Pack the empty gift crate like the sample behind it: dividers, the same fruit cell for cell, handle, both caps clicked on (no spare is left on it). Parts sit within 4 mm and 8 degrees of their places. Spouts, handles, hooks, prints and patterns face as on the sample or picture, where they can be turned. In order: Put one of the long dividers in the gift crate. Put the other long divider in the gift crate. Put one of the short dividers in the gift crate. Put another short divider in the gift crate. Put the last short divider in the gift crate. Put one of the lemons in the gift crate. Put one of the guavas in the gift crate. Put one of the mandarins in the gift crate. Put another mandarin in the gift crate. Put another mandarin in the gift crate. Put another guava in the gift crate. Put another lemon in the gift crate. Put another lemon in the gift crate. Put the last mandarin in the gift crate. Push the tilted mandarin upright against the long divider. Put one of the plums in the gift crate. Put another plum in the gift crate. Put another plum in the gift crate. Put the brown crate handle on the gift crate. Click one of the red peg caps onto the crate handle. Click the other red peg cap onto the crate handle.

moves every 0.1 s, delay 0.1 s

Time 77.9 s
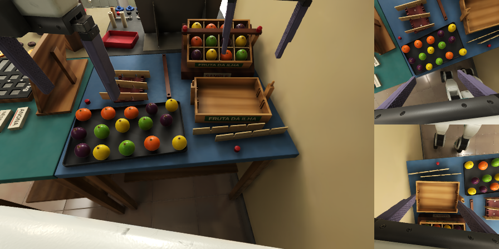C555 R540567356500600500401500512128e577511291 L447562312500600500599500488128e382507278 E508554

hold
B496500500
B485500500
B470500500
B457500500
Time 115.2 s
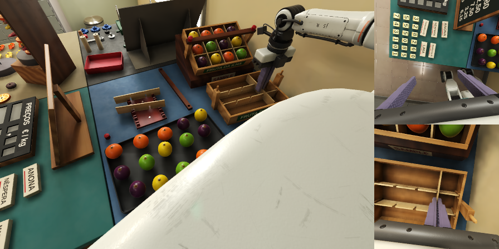C553 R573621390500600500594500535003e603537323 L405562243500600500574500568128e388508171 E458552

R500503500
hold
hold
R500500500500500500517
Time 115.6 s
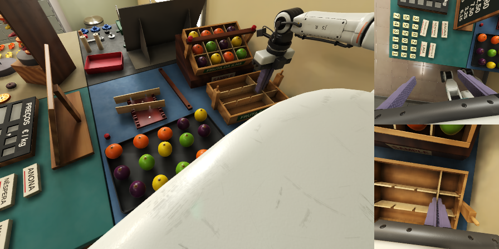C553 R573622390500600500594500535003e603537323 L405562243500600500574500568128e388508171 E458552

hold
hold
hold
hold
R500495500
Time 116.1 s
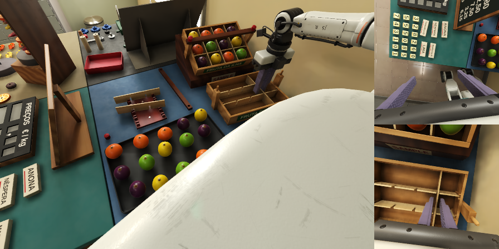C553 R573623390500600500594500535020e603537323 L405562243500600500574500568128e388508171 E458552

R500489500
R498478500500499500500
R495466500500497500500
R485461500500493500500
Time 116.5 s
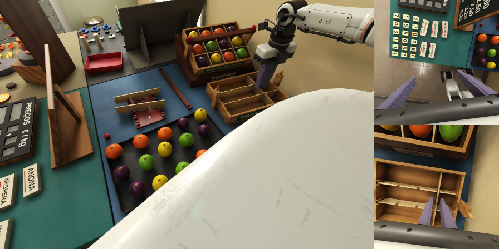C553 R572613390500600501593500537020e604537322 L405562243500600500574500568128e388508171 E458552

R472464500499487500500
R460475501499484500500
R452488501500483500500
R449497501500482500500
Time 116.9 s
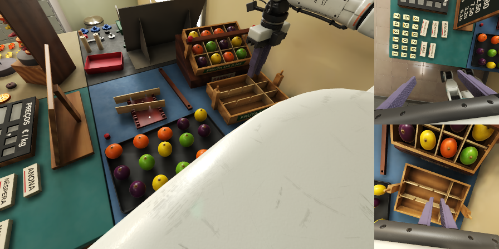C553 R555601390500600500582500557020e598535328 L405562243500600500574500568128e388508171 E458552

R449502500500482500500
R449505500500483500500e472496519
R449505499500483500500e470495518
R449505498500482501500e470497517
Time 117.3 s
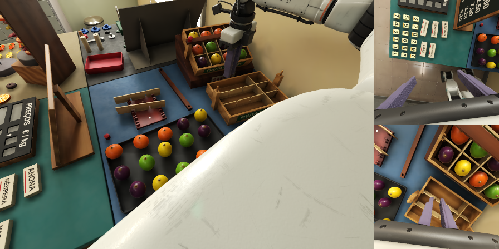C553 R533603389500600500563500577020e585534336 L405563243500600500574500568128e388508171 E458552

R449505496500482501500e468499516
R449505493500483500500
R450505491500483500500
R450505489500483501500
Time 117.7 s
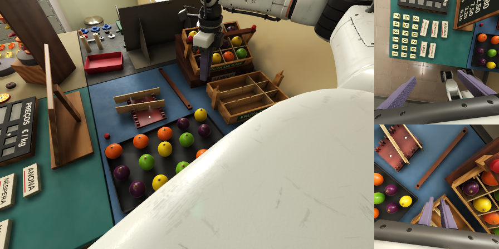C553 R510605386500600500540500592020e570533343 L405562243500600500574500568128e388508171 E458552

R451505488500483501500
R452505486500482500500
R451504484500482500500
R452504483500483501500
